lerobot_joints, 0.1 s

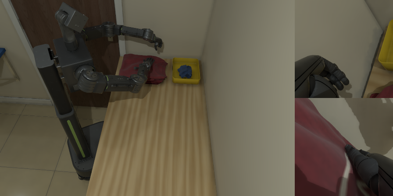R joints 62 2 -93 57 49 -17 21, 583 155 18, 19 25 -95, 57 76 31, 25, tips 47 87 62, 22 120 82, 3 129 86, -14 122 82, -33 105 70. L joints 75 27 -77 73 35 -78 73, 685 174 173, 8 4 -100, -90 -42 -8, 30, tips 12 -18 104, 18 -60 105, 3 -60 105, -10 -61 102, -23 -62 91. Torso joints 748. Base. Camera 0 -1111 1265, 27 59 -76, 91 -41 1
{"right_j1.pos": 61.5, "right_j2.pos": 1.9, "right_j3.pos": -93.4, "right_j4.pos": 56.7, "right_j5.pos": 48.9, "right_j6.pos": -17.2, "right_j7.pos": 21.4, "right_grip.pos": 31, "right_thumb_x.pos": 46.9, "right_thumb_y.pos": 87.3, "right_thumb_z.pos": 62.4, "right_index_x.pos": 22.3, "right_index_y.pos": 120.4, "right_index_z.pos": 81.7, "right_middle_x.pos": 3.1, "right_middle_y.pos": 128.7, "right_middle_z.pos": 85.6, "right_ring_x.pos": -14.4, "right_ring_y.pos": 121.9, "right_ring_z.pos": 81.6, "right_little_x.pos": -33.5, "right_little_y.pos": 104.7, "right_little_z.pos": 69.9, "left_j1.pos": 74.9, "left_j2.pos": 26.8, "left_j3.pos": -76.7, "left_j4.pos": 73.4, "left_j5.pos": 35.4, "left_j6.pos": -78.1, "left_j7.pos": 73.3, "left_grip.pos": 37, "left_thumb_x.pos": 12.4, "left_thumb_y.pos": -18.3, "left_thumb_z.pos": 104.4, "left_index_x.pos": 17.5, "left_index_y.pos": -60.4, "left_index_z.pos": 105.1, "left_middle_x.pos": 3.3, "left_middle_y.pos": -60.4, "left_middle_z.pos": 105.3, "left_ring_x.pos": -10.5, "left_ring_y.pos": -60.7, "left_ring_z.pos": 102.1, "left_little_x.pos": -23.1, "left_little_y.pos": -62.4, "left_little_z.pos": 91.5, "t1.pos": 748.0, "forward.pos": 0.0, "left.pos": 0.0, "turn_left.pos": 0.0}

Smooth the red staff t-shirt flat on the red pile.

{"right_j1.pos": 62.6, "right_j2.pos": -0.1, "right_j3.pos": -95.0, "right_j4.pos": 53.6, "right_j5.pos": 52.6, "right_j6.pos": -16.0, "right_j7.pos": 19.6, "right_grip.pos": 31, "right_thumb_x.pos": 47.0, "right_thumb_y.pos": 87.0, "right_thumb_z.pos": 62.2, "right_index_x.pos": 22.9, "right_index_y.pos": 120.9, "right_index_z.pos": 81.2, "right_middle_x.pos": 4.1, "right_middle_y.pos": 128.7, "right_middle_z.pos": 85.6, "right_ring_x.pos": -14.9, "right_ring_y.pos": 121.3, "right_ring_z.pos": 82.5, "right_little_x.pos": -33.6, "right_little_y.pos": 104.7, "right_little_z.pos": 70.3, "left_j1.pos": 74.9, "left_j2.pos": 26.7, "left_j3.pos": -76.7, "left_j4.pos": 73.4, "left_j5.pos": 35.4, "left_j6.pos": -78.1, "left_j7.pos": 73.2, "left_grip.pos": 36, "left_thumb_x.pos": 12.5, "left_thumb_y.pos": -18.0, "left_thumb_z.pos": 104.5, "left_index_x.pos": 17.6, "left_index_y.pos": -60.7, "left_index_z.pos": 105.2, "left_middle_x.pos": 3.3, "left_middle_y.pos": -60.3, "left_middle_z.pos": 105.4, "left_ring_x.pos": -10.4, "left_ring_y.pos": -60.2, "left_ring_z.pos": 101.8, "left_little_x.pos": -23.0, "left_little_y.pos": -62.1, "left_little_z.pos": 92.2, "t1.pos": 748.0, "forward.pos": 0.0, "left.pos": 0.0, "turn_left.pos": 0.0}
